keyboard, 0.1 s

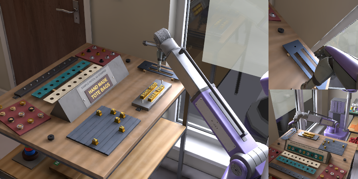R 154 946 1679, -2 100 -4, 29 5 96, 65, tips 15 -10 122, 15 103 118, 6 36 87, -8 32 78, -18 32 70. Base. Camera 1021, 1 55 83, 100 -1 0

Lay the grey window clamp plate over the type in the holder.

> f2 w6 e4
